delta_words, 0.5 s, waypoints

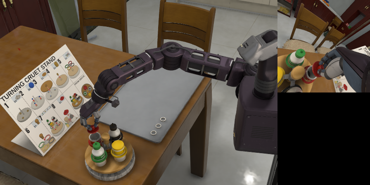R -257 935 924, 0 100 0, -93 0 -36, 8, tips 13 28 104, 20 49 105, 5 48 105, -8 36 47, -18 35 43. Base. Camera 1901, -6 65 76, 100 9 0

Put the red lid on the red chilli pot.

R left 1 down 36 away 2 tipaway 0 close 8t501511497i499495498m500494497r500500499l501499501 B500500500
